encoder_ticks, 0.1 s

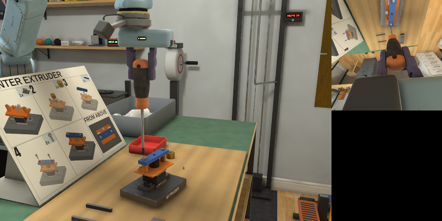R joints 36 46 25 59 -47 95 -136, 636 -263 288, 0 1 -100, 100 6 0, 31. Torso joints 576. Base. Camera 907 -843 361, -32 92 -23, 94 33 0
2459,2569,2337,2714,1518,3128,500,31,576,0,0,2048

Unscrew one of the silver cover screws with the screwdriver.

2433,2557,2292,2721,1557,3117,733,0,576,0,0,2048
